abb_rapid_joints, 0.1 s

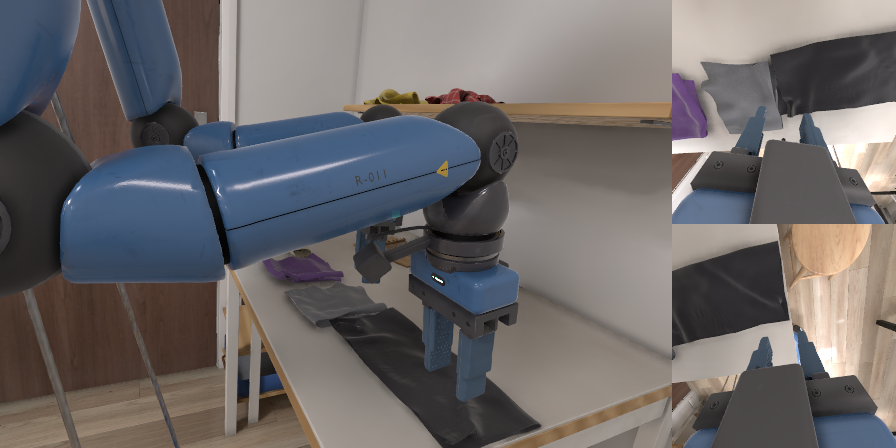R joints -2 -9 113 0 -96 2, 407 -205 103, 13 0 -99, 0 -100 0, 38. L joints -23 8 95 0 -103 6, 454 60 106, 1 0 -100, -28 -96 0, 50. Torso joints 734. Base. Camera 134 -460 336, 43 87 -25, 90 -42 8
T_ROB_R: MoveAbsJ [-2.0,-9.0,112.9,-0.2,-96.2,2.0], vmax, fine, tool0;
T_ROB_R: g_MoveTo 38.4;
T_ROB_L: MoveAbsJ [-22.6,7.8,95.1,-0.2,-102.6,6.4], vmax, fine, tool0;
T_ROB_L: g_MoveTo 49.6;
Set_torso [734.3];
Set_base [0.0,0.0,0.0];

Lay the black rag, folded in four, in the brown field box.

T_ROB_R: MoveAbsJ [-3.8,-10.5,115.4,-0.5,-95.2,3.7], vmax, fine, tool0;
T_ROB_R: g_MoveTo 50.2;
T_ROB_L: MoveAbsJ [-22.2,9.3,94.2,0.1,-103.7,2.5], vmax, fine, tool0;
Set_base [0.0,0.1,0.0];
